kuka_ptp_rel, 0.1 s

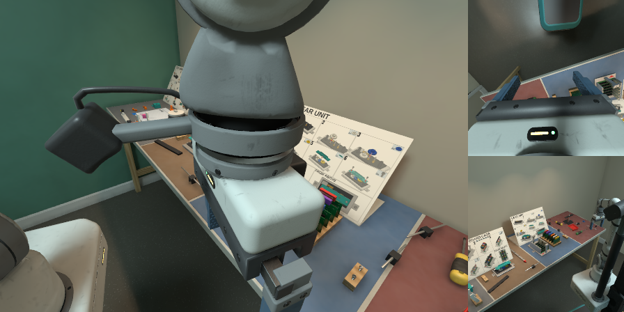R joints 30 -4 117 0 67 -30, 374 -183 325, 0 0 -100, 0 100 0, 110. Torso joints 484. Base. Camera 316 -295 517, 36 79 -51, 92 -40 3

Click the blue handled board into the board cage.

PTP_REL {A1 -0.02, A2 -0.13, A3 0.09, A4 -0.01, A5 0.00, A6 0.03}
SET_base({forward 16.8, left 0.1, turn_left 2.07})
